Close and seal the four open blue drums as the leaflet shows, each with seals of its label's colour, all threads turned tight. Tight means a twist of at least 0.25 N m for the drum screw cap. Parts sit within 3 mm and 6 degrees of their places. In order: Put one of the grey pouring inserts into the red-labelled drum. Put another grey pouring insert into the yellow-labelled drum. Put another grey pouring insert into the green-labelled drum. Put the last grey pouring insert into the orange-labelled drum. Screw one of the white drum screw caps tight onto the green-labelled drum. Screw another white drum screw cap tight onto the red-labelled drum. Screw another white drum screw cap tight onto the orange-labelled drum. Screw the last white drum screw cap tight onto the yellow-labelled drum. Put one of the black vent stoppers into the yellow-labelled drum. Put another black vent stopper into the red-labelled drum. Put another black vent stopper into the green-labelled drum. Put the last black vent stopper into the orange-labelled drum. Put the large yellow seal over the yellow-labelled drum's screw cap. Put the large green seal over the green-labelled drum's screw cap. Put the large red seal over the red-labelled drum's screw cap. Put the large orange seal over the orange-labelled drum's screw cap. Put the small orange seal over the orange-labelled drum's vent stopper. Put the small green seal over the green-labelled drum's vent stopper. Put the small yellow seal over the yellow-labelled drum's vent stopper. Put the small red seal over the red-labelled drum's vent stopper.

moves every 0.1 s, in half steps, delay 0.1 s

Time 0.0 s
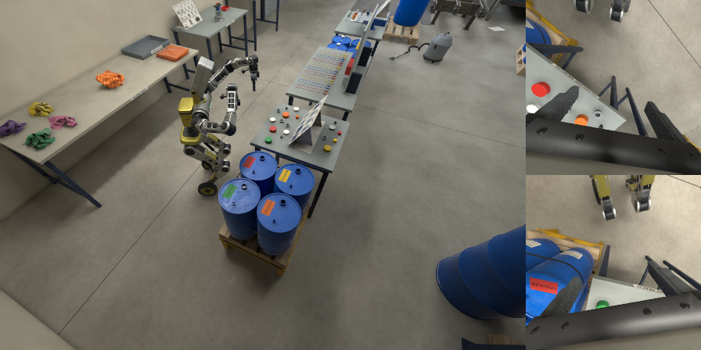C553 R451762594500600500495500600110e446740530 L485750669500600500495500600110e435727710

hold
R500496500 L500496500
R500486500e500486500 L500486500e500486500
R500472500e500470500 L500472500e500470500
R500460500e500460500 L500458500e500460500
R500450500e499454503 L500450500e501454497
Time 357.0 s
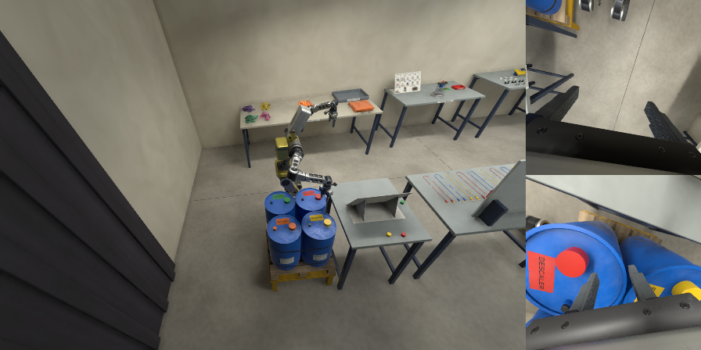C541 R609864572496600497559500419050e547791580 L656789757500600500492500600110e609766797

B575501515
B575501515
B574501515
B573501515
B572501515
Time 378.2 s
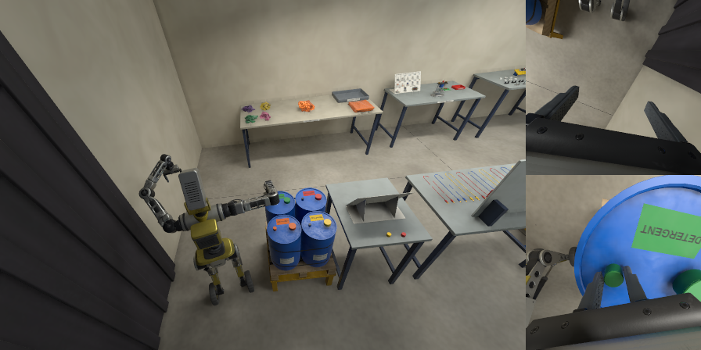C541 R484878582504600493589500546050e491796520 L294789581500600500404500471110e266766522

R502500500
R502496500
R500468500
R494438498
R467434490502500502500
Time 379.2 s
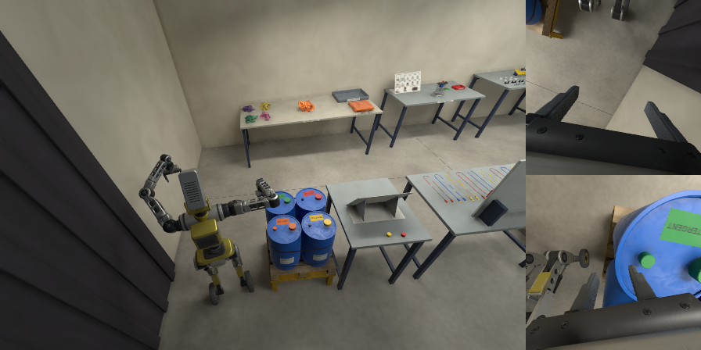C541 R463864576502600498589499547050e492793513 L294789580500600500404500471110e266766522

R453502485
R484500495
hold
hold
hold
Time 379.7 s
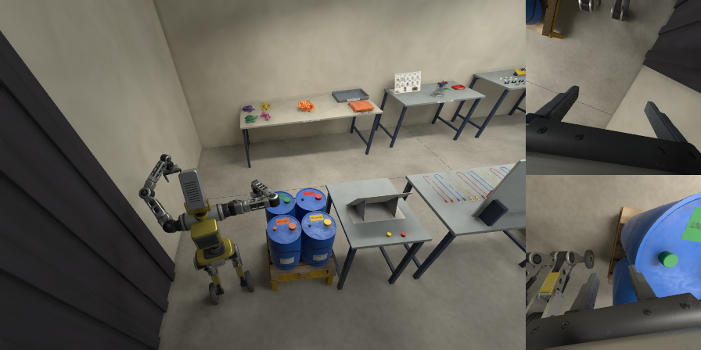C541 R457864574501600498589500546050e492793513 L294789581500600500404500471110e266766522

R500500500502500500500
B499500501
R500500500500500500500 B495500505
B489500511
B483500517
B477499523
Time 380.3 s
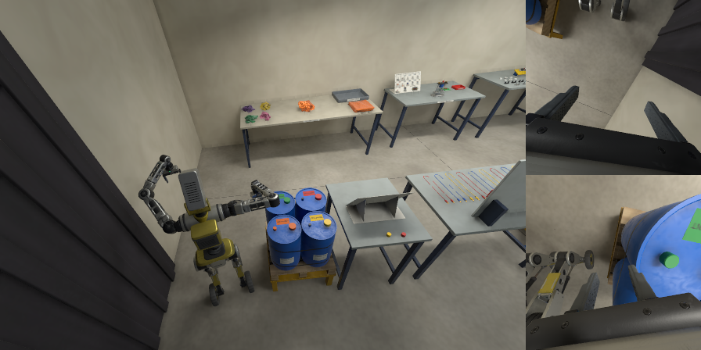C541 R456864573501600499588500548050e492793513 L293789576500600500405500469110e266766515

R500500500 B471499529
L500500498 B466499534
B461499539
B456498544
R500500500 B452498549
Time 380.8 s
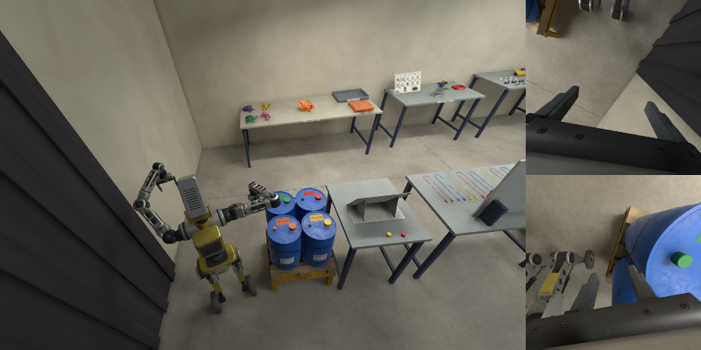C541 R450864567501600499581500559050e493793511 L287789549500600500410500457110e269766483

B448497554
R498500500 L500498498 B443497558
B439497561
B436496564
B434496567
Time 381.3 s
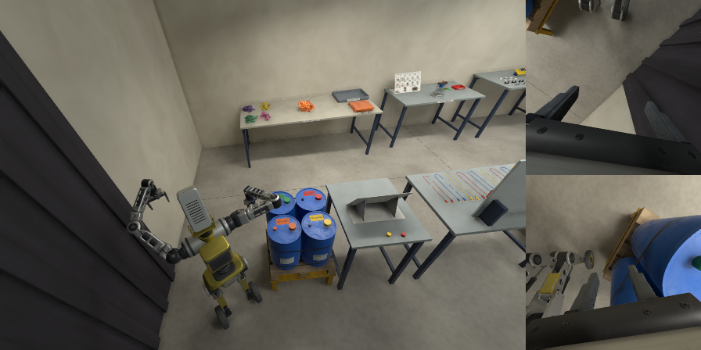C541 R441864554501600499567500575050e496794510 L286789502500600500421500439110e283766433

B432495570
L500500500 B429495572
B427495574
B426495575
B426495575
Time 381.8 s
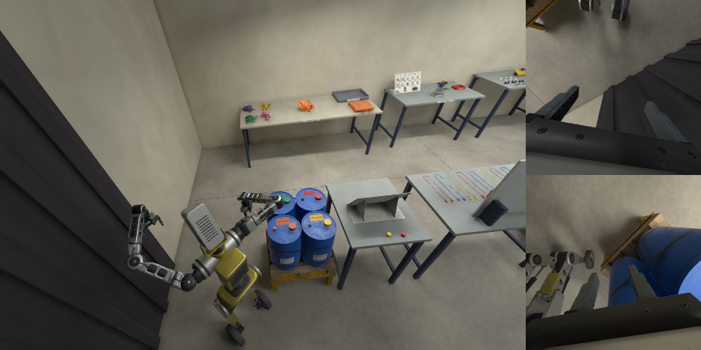C541 R435864538501600499547500588050e498794508 L297789451500600500438500422110e307766388

B426495575
B426495575
B427495574
B428495573
B430495572
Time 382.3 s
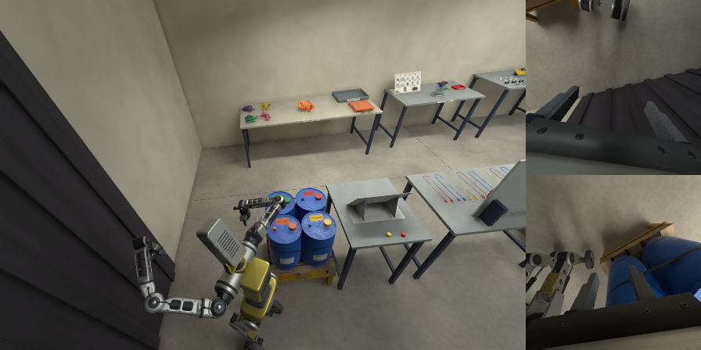C541 R434864516501600500518500598050e503794507 L329789391500600500464500407110e363766330

B432496569
B434496566
B437496564
B441497561
B445497556
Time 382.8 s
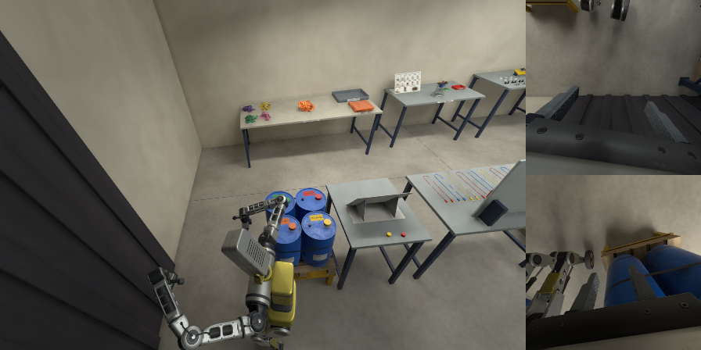C541 R437864499501600500492500600050e507794507 L367788351500600500489500401110e414766301

B449498552
B453498548
B457498543
B462499538
R500500502 B468499532
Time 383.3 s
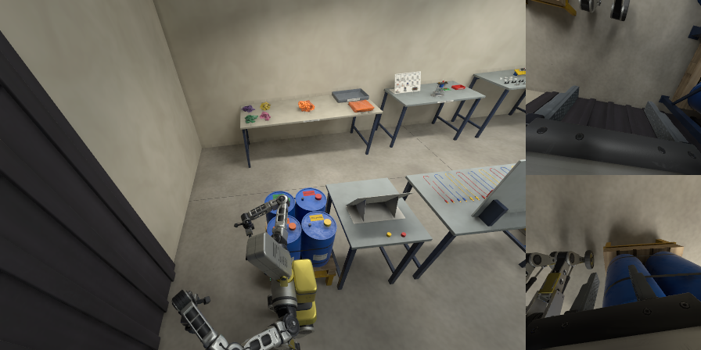C541 R443864487501600501474500597050e509794508 L400788329500600500507500400110e454766289

L498502502 B474500527
B479500521
R500502500 B485500516
L498500500 B490500510
R500502502
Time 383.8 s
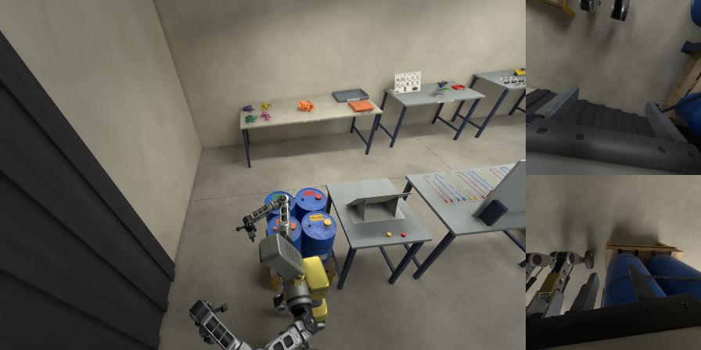C541 R446864482501600501467500594050e510793508 L416789322500600500515500401110e470766286

hold
hold
hold
hold
hold
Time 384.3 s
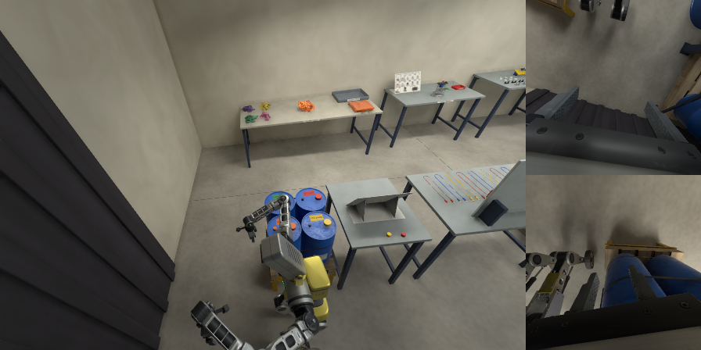C541 R446864482501600501466500594050e511793508 L417789321500600500516500401110e471766286

B497500499
B492500498
B487500496
B481500494
B475500492
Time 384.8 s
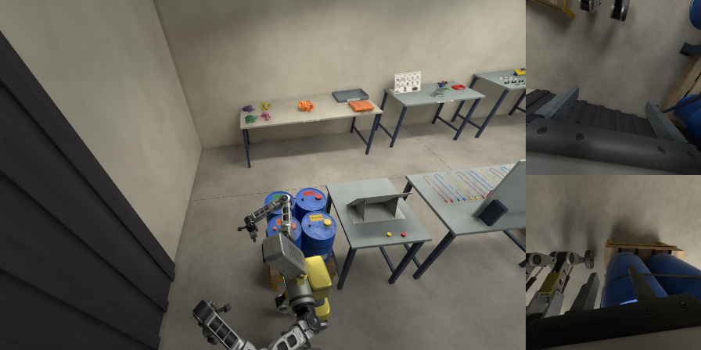C541 R451864483501600501467500594050e517793509 L420789323500600500515500401110e475766288

B470500490
B465501489
B460501487
B455501486
B451500485
